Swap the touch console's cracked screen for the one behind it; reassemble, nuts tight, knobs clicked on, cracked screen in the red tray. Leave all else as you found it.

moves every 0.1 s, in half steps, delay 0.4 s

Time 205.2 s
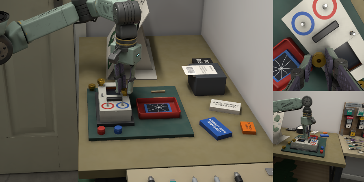C528 R495660573500600500420500560022e457619652

R498500500500626500500
R500500500500622500500e504508498
R500500500500580500500
hold
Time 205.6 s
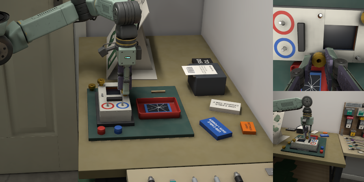C528 R495660573500600500496500600022e457619652

R500500498500508500500
hold
R500500498500506500500
R500500498500524500500
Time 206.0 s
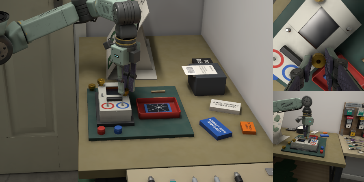C528 R495660573500600500566500576023e457620652

R500500498500540500510
R500500498498534500500
R500500496498518500500
hold
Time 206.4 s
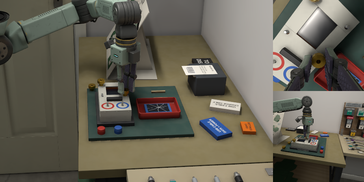C528 R495660573500600501569500572022e457621652

hold
hold
hold
hold
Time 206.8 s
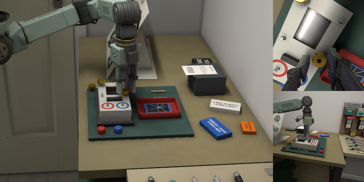C528 R495660573500600500581500558033e458622652

R500480504500482500500
R499464508500460500500
R495464518500428500500
R490478527500402500500
R487490539500388500500
R485496543500386500500
